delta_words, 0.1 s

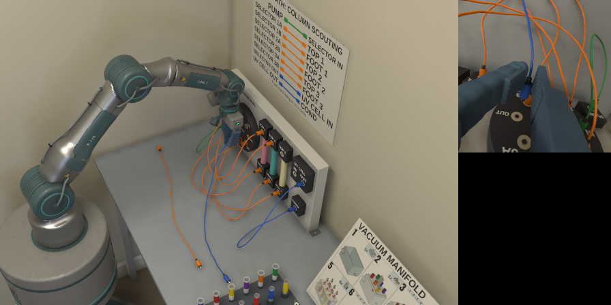R 1 1294 1433, -1 100 -1, -48 0 88, 11. Base. Camera 1451, 0 69 73, 100 0 0

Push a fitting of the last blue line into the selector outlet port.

R right 18 down 6 away 8 tipaway 0 close 5 B500500500
